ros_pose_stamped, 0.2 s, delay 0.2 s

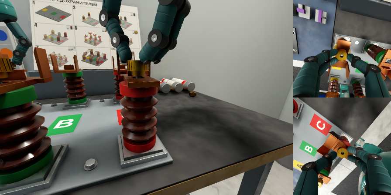R 326 -105 157, 2 0 -100, -88 -47 -2, 25, tips 0 -21 145, 12 20 146, -12 21 146. L 621 136 151, -1 0 -100, -3 -100 0, 21, tips 0 20 146, 12 -18 147, -12 -18 147. Base. Camera 180 -43 143, 85 -44 -29, -46 -89 0
right_pose: {position: {x: 0.3258, y: -0.1050, z: 0.1572}, orientation: {x: -0.858, y: 0.514, z: -0.008, w: 0.005}}
right_gripper: {position: 0.0248}
right_thumb: {thumb_x: 0.0000, thumb_y: -0.0213, thumb_z: 0.1449}
right_index: {index_x: 0.0115, index_y: 0.0204, index_z: 0.1462}
right_middle: {middle_x: -0.0115, middle_y: 0.0209, middle_z: 0.1463}
left_pose: {position: {x: 0.6210, y: 0.1363, z: 0.1512}, orientation: {x: 1.000, y: -0.014, z: -0.005, w: 0.001}}
left_gripper: {position: 0.0208}
left_thumb: {thumb_x: 0.0000, thumb_y: 0.0199, thumb_z: 0.1460}
left_index: {index_x: 0.0115, index_y: -0.0182, index_z: 0.1468}
left_middle: {middle_x: -0.0115, middle_y: -0.0177, middle_z: 0.1467}
base: {forward: 0.0000, left: 0.0000, turn_left: 0.000}

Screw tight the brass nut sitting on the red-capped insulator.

right_pose: {position: {x: 0.3255, y: -0.1039, z: 0.1530}, orientation: {x: -0.998, y: 0.068, z: -0.011, w: 0.001}}
right_gripper: {position: 0.0182}
right_thumb: {thumb_x: 0.0000, thumb_y: -0.0184, thumb_z: 0.1449}
right_index: {index_x: 0.0115, index_y: 0.0167, index_z: 0.1462}
right_middle: {middle_x: -0.0115, middle_y: 0.0171, middle_z: 0.1463}
left_pose: {position: {x: 0.6201, y: 0.1365, z: 0.1510}, orientation: {x: 0.922, y: -0.388, z: -0.006, w: 0.004}}
left_gripper: {position: 0.0029}
left_thumb: {thumb_x: 0.0000, thumb_y: 0.0108, thumb_z: 0.1423}
left_index: {index_x: 0.0115, index_y: -0.0116, index_z: 0.1445}
left_middle: {middle_x: -0.0115, middle_y: -0.0112, middle_z: 0.1443}
base: {forward: 0.0001, left: 0.0001, turn_left: 0.000}
